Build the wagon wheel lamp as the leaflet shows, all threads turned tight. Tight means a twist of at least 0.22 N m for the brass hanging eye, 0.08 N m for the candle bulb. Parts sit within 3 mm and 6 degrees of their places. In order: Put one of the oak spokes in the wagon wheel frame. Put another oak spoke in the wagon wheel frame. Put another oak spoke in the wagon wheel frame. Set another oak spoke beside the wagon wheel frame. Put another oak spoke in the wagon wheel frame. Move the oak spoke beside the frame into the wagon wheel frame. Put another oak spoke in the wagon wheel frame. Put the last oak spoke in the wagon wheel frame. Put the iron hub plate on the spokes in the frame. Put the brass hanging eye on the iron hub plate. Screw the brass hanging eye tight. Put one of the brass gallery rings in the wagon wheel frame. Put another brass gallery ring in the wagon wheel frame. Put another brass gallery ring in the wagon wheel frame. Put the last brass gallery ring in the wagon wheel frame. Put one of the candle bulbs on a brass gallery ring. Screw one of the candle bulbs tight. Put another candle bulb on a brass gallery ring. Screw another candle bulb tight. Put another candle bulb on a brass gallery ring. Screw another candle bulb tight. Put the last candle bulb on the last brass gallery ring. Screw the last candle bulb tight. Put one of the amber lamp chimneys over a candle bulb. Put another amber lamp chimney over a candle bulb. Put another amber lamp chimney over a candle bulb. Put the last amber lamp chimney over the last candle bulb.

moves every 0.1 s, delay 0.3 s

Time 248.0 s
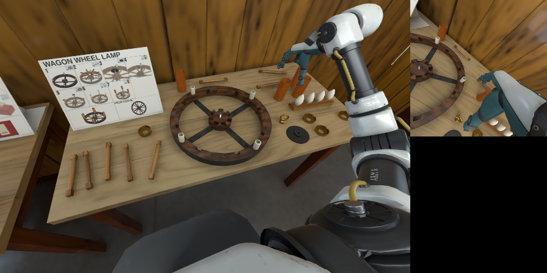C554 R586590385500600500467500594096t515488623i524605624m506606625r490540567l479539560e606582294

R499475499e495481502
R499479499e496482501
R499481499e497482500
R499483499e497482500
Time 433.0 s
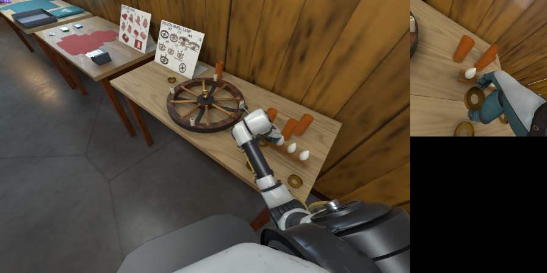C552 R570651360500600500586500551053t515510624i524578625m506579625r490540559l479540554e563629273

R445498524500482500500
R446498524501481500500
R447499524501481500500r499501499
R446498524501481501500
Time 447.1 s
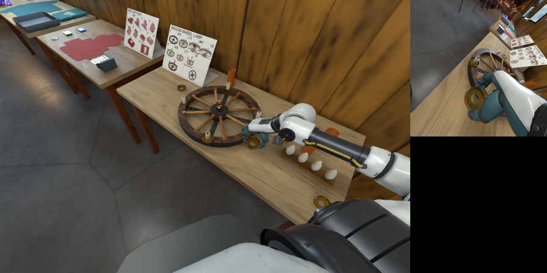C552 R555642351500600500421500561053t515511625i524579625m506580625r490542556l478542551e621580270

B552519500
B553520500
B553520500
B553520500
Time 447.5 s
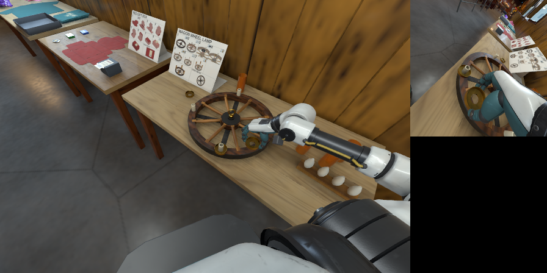C552 R556642351500600500421500561053t515511625i524579625m506580625r490542556l478542551e619580272

B554521500
B554521500
B553520500
B552520500
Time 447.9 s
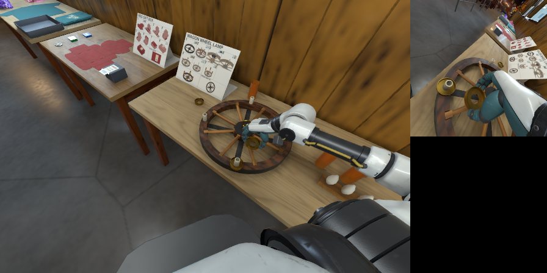C552 R556642351500600500421500561053t515511625i524579625m506580625r490542556l478542551e619580271

B550519500
B548518500
B547518500
B544517500
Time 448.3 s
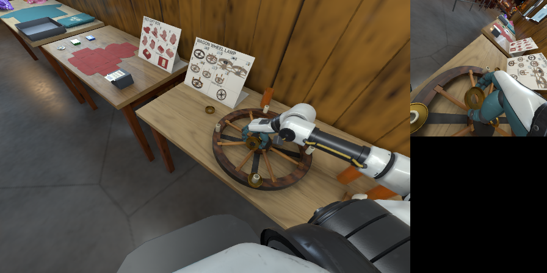C552 R556642350500600500421500561053t515511625i524579625m506580625r490542556l478542551e622580269

B541516500
B539515500
B536513500
B532512500
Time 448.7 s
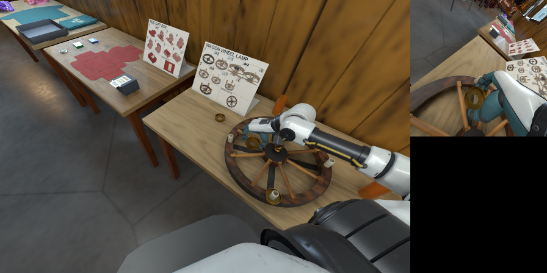C552 R556642350500600500421500561053t515511625i524579625m506580625r490542556l478542551e620580271

B528511500
B524509500
B520507500
B516506500
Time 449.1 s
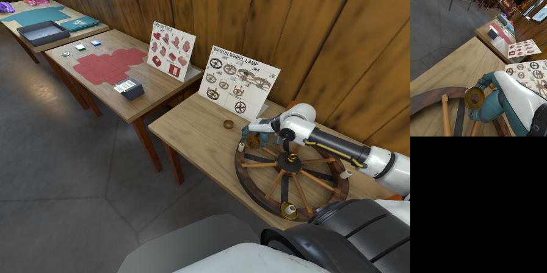C552 R556642350500600500421500561053t515511625i524579625m506580625r490542556l478542551e620580270

B511505500
B507503500
B503501500
hold
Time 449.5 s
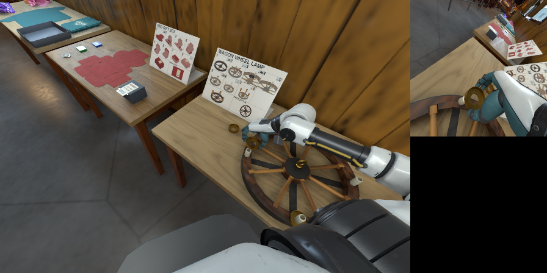C552 R556642350500600500421500561053t515511625i524579625m506580625r490542556l478542551e620580270

hold
hold
hold
hold
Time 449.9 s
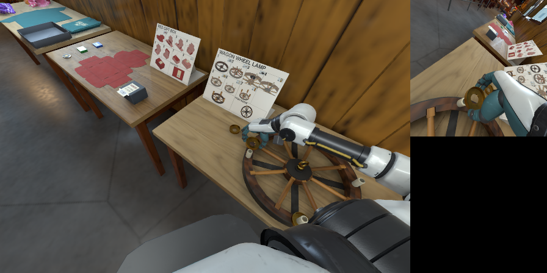C552 R556642351500600500421500561053t515511625i524579625m506580625r490542556l478542551e619580271

R498509498
R498519496
R497523495
R498519496
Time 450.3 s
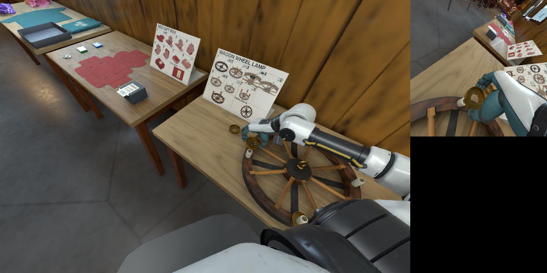C552 R556643350500600500421500561053t515511625i524579625m506580625r490542556l478542551e619582270

R498511498
hold
hold
hold
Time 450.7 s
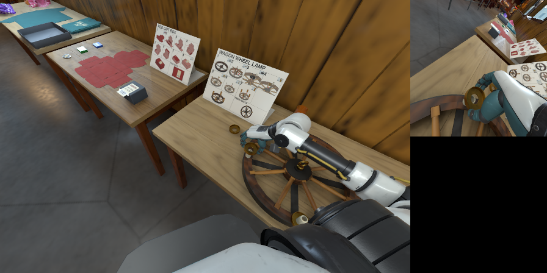C552 R555651349500600500421500561053t515511625i524579625m506580625r490542556l478542551e614593266

hold
hold
R499498499
hold
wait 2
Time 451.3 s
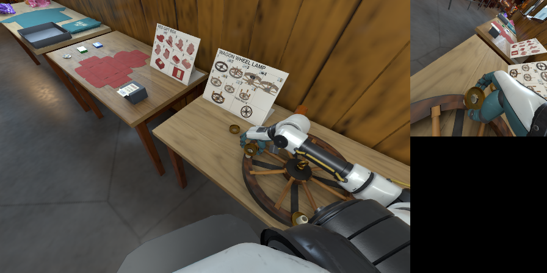C552 R555651349500600500421500561053t515511625i524579625m506580625r490542556l478542551e614595266

R499499500500500499500
R498501500500500498500
R497502501500500498500
R498503501
R499504500
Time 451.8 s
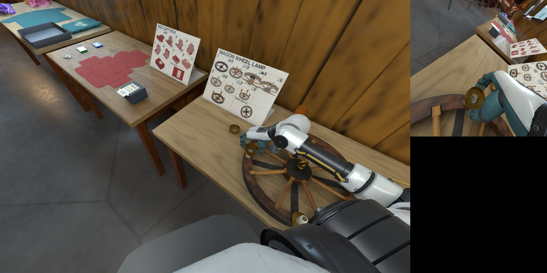C552 R555651349501600500421500561053t515511625i524579625m506580625r490542556l478542551e613596266

R499505499
R499505499
R499505500
R499505500
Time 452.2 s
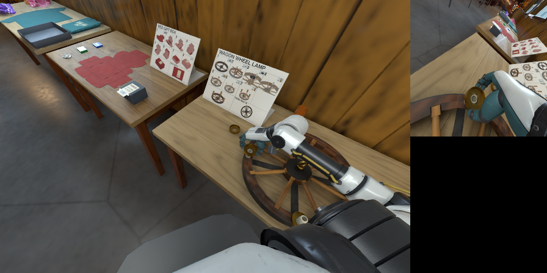C552 R555653349502600500421502561053t515511625i524579625m506580625r490542556l478542551e611599265

R499505500
R499504500
R499504500
R499505500
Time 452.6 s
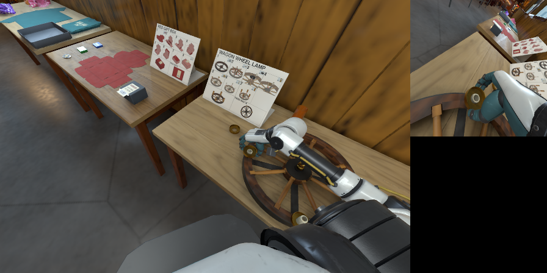C552 R555656349502600500421501561053t515511625i524579625m506580625r490542556l478542551e609603264

R499505500
R499504500
R498504499
R498505499
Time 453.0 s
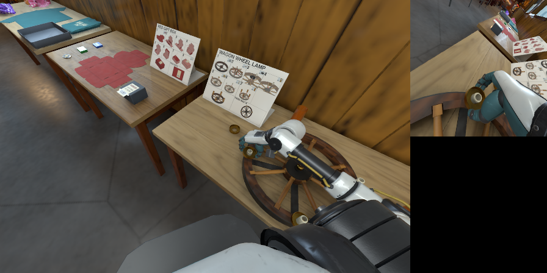C552 R555659349502600500421502561053t515511625i524579625m506580625r490542556l478542551e607605263

R499505500
R499505500
R499505500
R499504500
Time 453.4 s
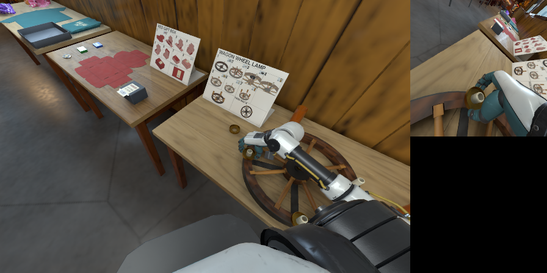C552 R555661349502600500421502561053t515511625i524579625m506580625r490542556l478542551e605608262

hold
R499500499
hold
hold
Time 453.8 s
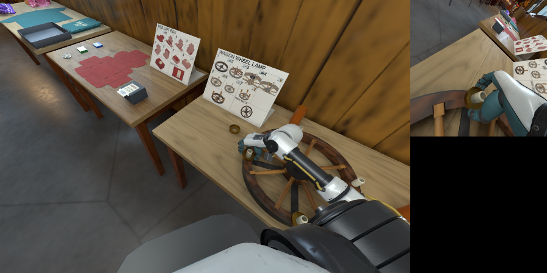C552 R555663349502600500421501561053t515511625i524579625m506580625r490542556l478542551e604609262

Rt502515499i498491499m501493498r500501499
Rt501507500i499496500m500497500r500501500
Rt500499500i501500500m500501500r500499500
R499499500t499498500i501503500m500503500r500499500
Rt500496500i500505500m500505500
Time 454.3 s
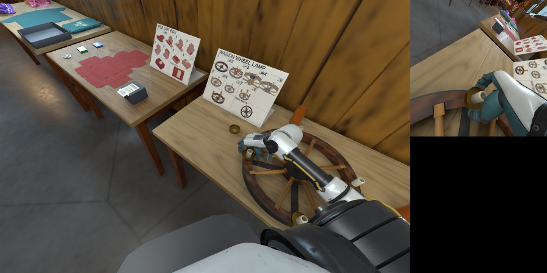C552 R555663349502600500421501561053t516511625i523579625m507579625r490542556l478542551e604609262

Rt500491500i499512500m500511500r500499502l500499502
Rt500493500i500510500m500509500r500499503l501498503
Rt499496500i500506500r500499507l501498506
Rt499500500m500501500l500500504
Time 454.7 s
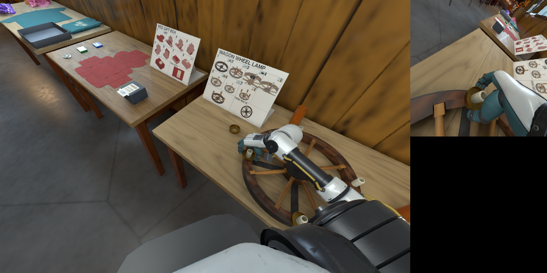C552 R555663349502600500421502561064t516506625i524585626m506585625r490541557l478541552e604609262

R499498499r500500504l500500503
R499497500r500500502l500500502
R499490501r500500502
R500480503500502500500r500500502
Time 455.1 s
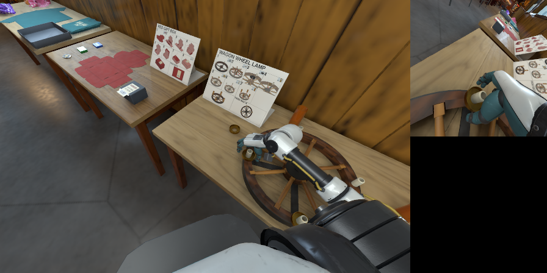C552 R555663349502600500421502561074t515502625i524591626m506591625r490540563l478540557e604609262

R506480514500508500500l501500501
R514489531500516500500r500500501
R519499545500523500500
R519503550500527500500
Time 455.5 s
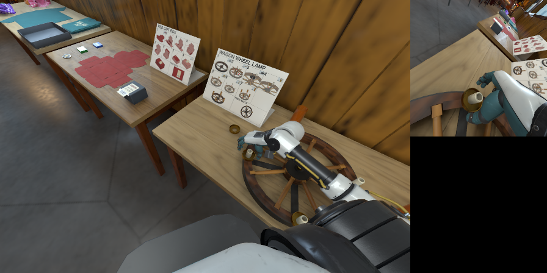C552 R556658351502600500424501564074t515502625i524591626m506591625r490540565l478540559e607606264

R512503553500530500500
R501503553501531500500
R486502550501532500500
R473501546501532500500
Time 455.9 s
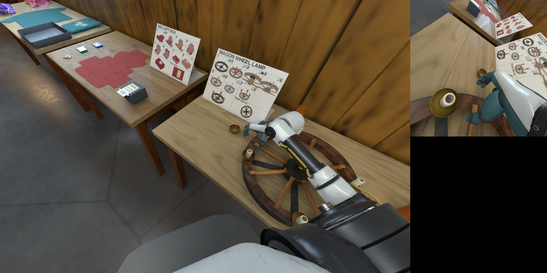C552 R563658370501600499451501587074t515502625i524591626m506591625r490540566l479540559e594614272

R465501541501529500500
R463503536501526499500
R470508527501520499500
R479513517501514499500
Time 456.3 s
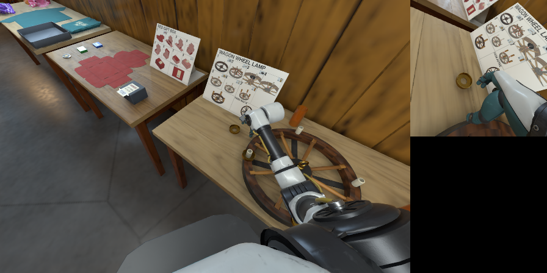C552 R556660389499600499491501600074t515502625i524591626m506591625r490540566l479540559e566622286

R489512507501508499500
hold
hold
hold
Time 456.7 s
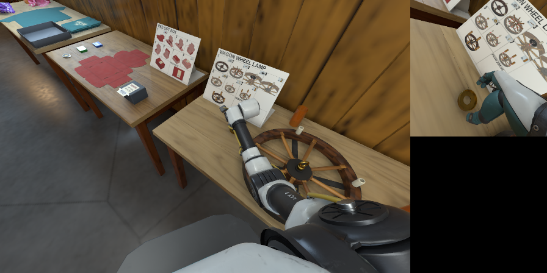C552 R548664397500600499512501599074t515502625i524591626m506591625r490540566l479540559e552621293

hold
hold
hold
R500498499
R501498498
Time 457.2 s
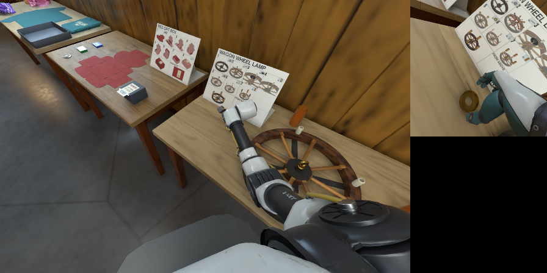C552 R547665397500600500513500599074t515502625i524591626m506591625r490540566l479540559e550621293

hold
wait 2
R499508499
R499518499
R499522498
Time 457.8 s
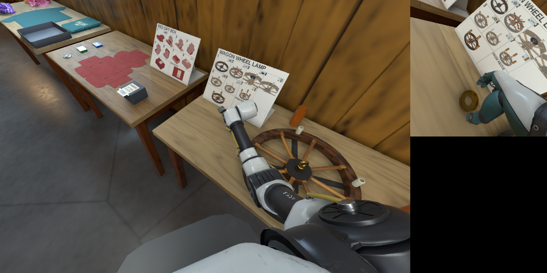C552 R547665397500600500513500599074t515502625i524591626m506591625r490540566l479540559e550621293

R500517499
R500509499
R499502499
hold
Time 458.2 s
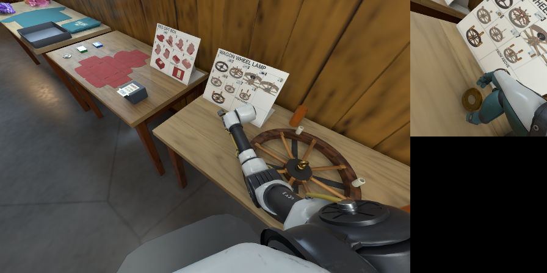C552 R547671397500600500513500599074t515502625i524591626m506591625r490540566l479540559e549621293

hold
hold
Rt500503500i500497500m500495500
hold
Ri500496500m500495500
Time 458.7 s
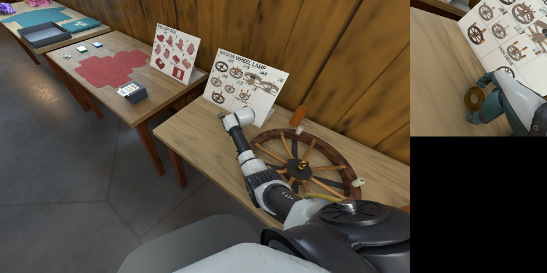C552 R547674397500600500513500599073t515502625i524591626m506591625r490540566l479540559e549621293

Rt500503500i500496500m500495500
Rt500503500i500496500m500495500
Rt500503500i500496500m500495500
Rt500503500i500496500m500495500
Rt500503500i500496500m500495500
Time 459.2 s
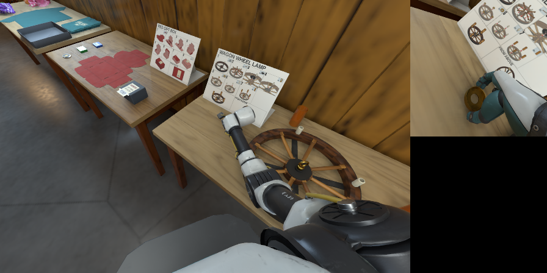C552 R547674397500600500513500599065t515506625i524586626m506585625r490540566l479540559e549621293

Rt500503500i500495500m500495500
Rt500503500m500499500
Rt500499500i500495500
Rt500500499i500499500m500499500
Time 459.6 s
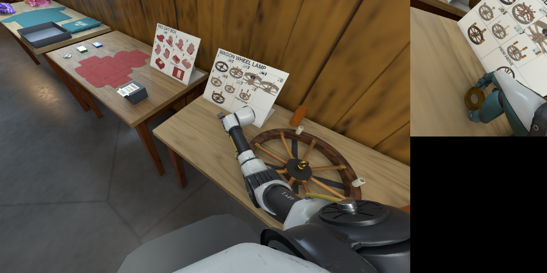C552 R547674397500600500513500599057t515509625i524582626m506580625r490540566l479540559e549621293

Rt500506499i500497499m500496499r500500499
Rt501513499i499495499m500494499r500500497l500500498
Rt501516499i499493499m500493498
Rm500493499r500500497l501500497
R500491499t501515499i499491499m500491498r500500497
R500477499l501501498
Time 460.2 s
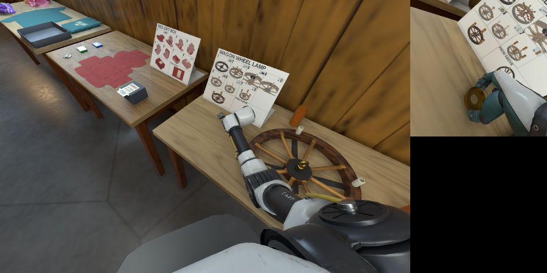C552 R547674397500600500513500599054t515510624i524579625m506579625r490540564l479540558e549621293

R500460499r500500497l500500498
R500448499t500516499m500492499l500500498
R508445498r500501497l500500498
R521450496
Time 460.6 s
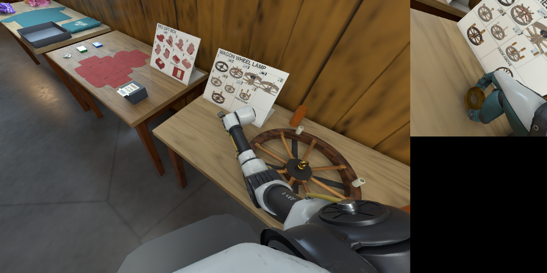C552 R547669397500600500513500599053t515510624i523579625m506578625r490540561l479540555e550621292

R537463492i500492499r500501498l500501498
R549478490
R555489489r500501498
R557495489
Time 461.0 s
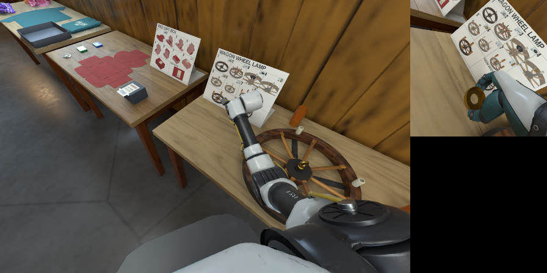C552 R553649396500600500513500599053t515510624i523579625m506578625r490541558l479540553e559619294

R556497489
R555498489r499501499l500501499
R556497489
R557497489
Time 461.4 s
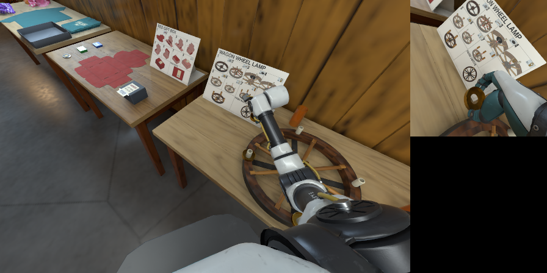C552 R575646392500600500513500599053t515510624i524578625m506578626r490542556l478541552e581614289

R557498489
R557498489
R555499489
R552502490
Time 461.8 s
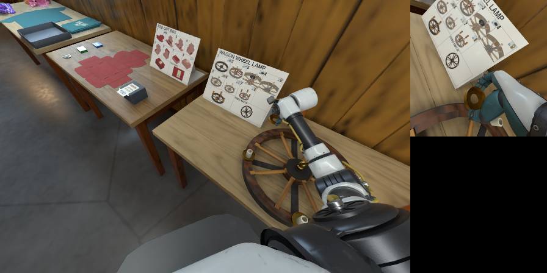C552 R597646388500600500513500599053t515510624i524578625m506578626r490542556l478542551e600603283

R542507492
R528513494
R514513496
hold
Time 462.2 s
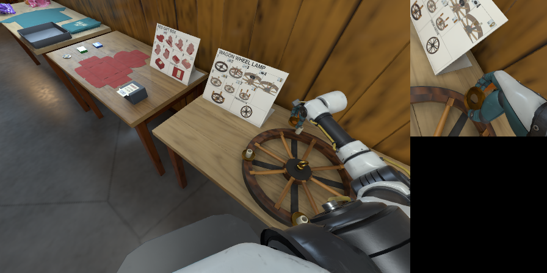C552 R617647385500600500513500599053t515510624i524578625m506578626r490542556l478542551e608594280

hold
hold
Rt502516499m500492498r500501500
hold
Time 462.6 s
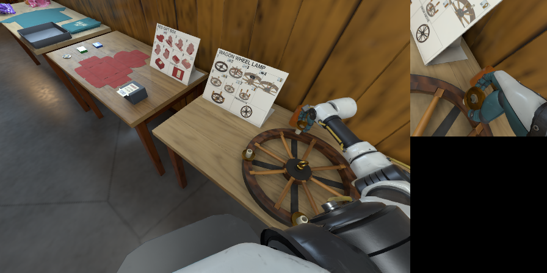C552 R625651383500600500513500599053t515510624i524578625m506578626r490542556l478542551e609594279

hold
hold
hold
R498498499499500499500
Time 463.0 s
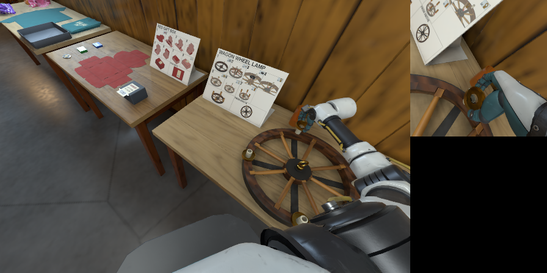C552 R625651383500600500513500599053t516510625i524578625m507578625r490543556l478542551e609594280

R498500500498500497500
R498502500498500497500
R498503500
R498503499
R499504499
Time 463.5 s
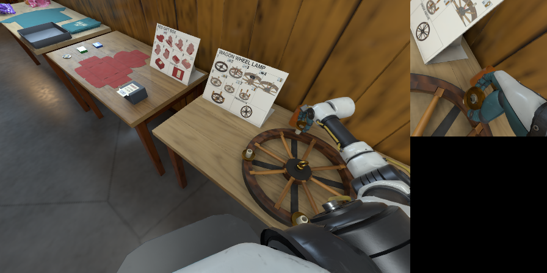C552 R625652384503600498513502599053t516510625i524578625m507578625r490543556l478542551e607596281

R500504499
R499497498
hold
hold
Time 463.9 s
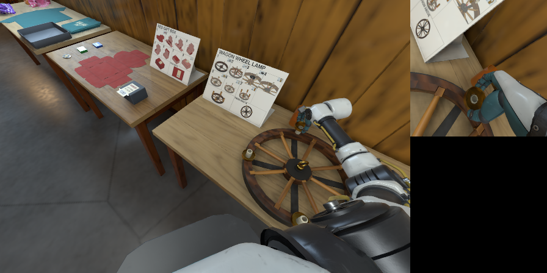C552 R625654384503600498513502599053t516510625i524578625m507577625r490543556l478542551e606597281

R499497499
Rt500516498
hold
hold
